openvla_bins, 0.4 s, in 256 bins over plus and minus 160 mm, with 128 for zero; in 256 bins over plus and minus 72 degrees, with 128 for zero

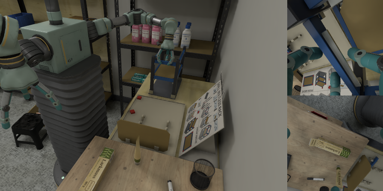R -353 39 567, -3 82 57, 39 -51 77, 142, tips 0 -82 147, 71 41 147, -71 41 147. L 145 -224 1222, -12 94 33, 30 -28 91, 46, tips 0 31 147, 27 -15 147, -27 -15 147. Base. Camera 781, 3 -82 -57

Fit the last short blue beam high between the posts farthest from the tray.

128 128 128 128 128 128 255 128 128 128 128 128 128 128 128 128 112 122 90 126 125 133 55 128 121 126 120 133 125 136 133 125 128 128 128
